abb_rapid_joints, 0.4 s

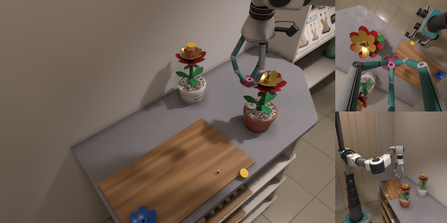R joints 92 75 -81 121 95 -98 -40, 471 -383 1075, 0 0 -100, 6 100 0, 15, tips 0 -14 198, 13 7 199, -11 7 198. Torso joints 416. Base. Camera 153 191 1593, 55 -43 -71, -68 -73 -8
MoveAbsJ [92.2,74.9,-81.4,121.1,95.3,-98.3,-40.1], vmax, fine, tool0;
g_MoveTo 15.2;
Set_thumb [0.0,-14.3,198.2];
Set_index [13.0,7.0,198.6];
Set_middle [-10.7,7.2,198.3];
Set_torso [415.9];
Set_base [0.0,0.0,0.0];

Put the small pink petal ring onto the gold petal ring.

MoveAbsJ [90.5,80.9,-80.3,112.9,93.3,-99.0,-54.4], vmax, fine, tool0;
g_MoveTo 0.6;
Set_thumb [0.0,-7.1,195.9];
Set_index [0.0,1.0,193.6];
Set_middle [0.6,2.6,194.3];
Set_torso [422.0];
Set_base [0.0,-0.1,0.0];
